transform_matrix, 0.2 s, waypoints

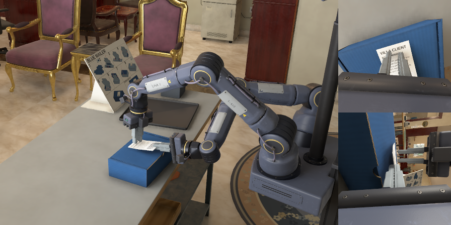R 495 319 96, 97 16 -17, 17 3 98, 0. L 582 334 103, 6 0 -100, -22 -97 -1, 14. Base. Camera -367 1472 945, 52 -74 -44, -81 -58 2
right matrix: -0.160 0.171 0.972 0.495 0.987 0.028 0.158 0.319 0.000 0.985 -0.173 0.096; gripper: 0.000
left matrix: 0.973 -0.222 0.060 0.582 -0.222 -0.975 -0.002 0.334 0.059 -0.011 -0.998 0.103; gripper: 0.014
base: 0.000 0.000 0.000

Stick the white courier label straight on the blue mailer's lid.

right matrix: -0.161 0.172 0.972 0.495 0.987 0.029 0.158 0.319 -0.001 0.985 -0.175 0.096
left matrix: 0.973 -0.222 0.062 0.582 -0.222 -0.975 -0.004 0.334 0.061 -0.010 -0.998 0.088
